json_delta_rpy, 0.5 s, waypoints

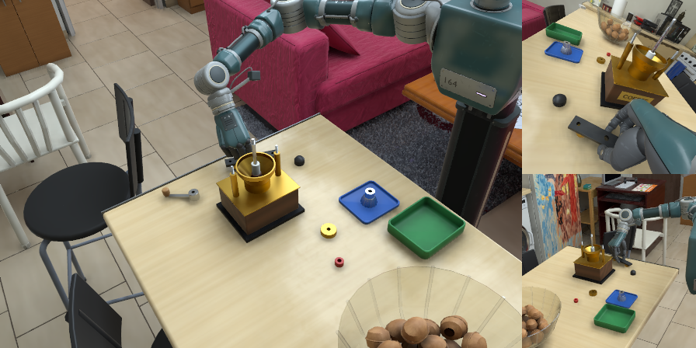R 478 -322 23, -22 12 -97, 48 88 0, 11, tips 15 29 124, 15 64 126, 7 45 63, -10 43 56, -22 42 51. Camera 1013 424 796, -45 -59 -67, -76 65 -7

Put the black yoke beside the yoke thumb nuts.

{"arm": {"position": {"x": -0.2, "y": 0.0, "z": -1.0}, "rotation": {"roll": 0.0, "pitch": 0.1, "yaw": 0.0}, "grip": 0.22, "thumb": {"thumb_x": -0.1, "thumb_y": -7.0, "thumb_z": 0.0}, "index": {"index_x": -0.1, "index_y": 7.3, "index_z": 0.0}, "middle": {"middle_x": 0.0, "middle_y": -1.0, "middle_z": 6.0}, "ring": {"ring_x": 0.0, "ring_y": -1.0, "ring_z": 2.0}, "little": {"little_x": 0.0, "little_y": 0.0, "little_z": 3.0}}}
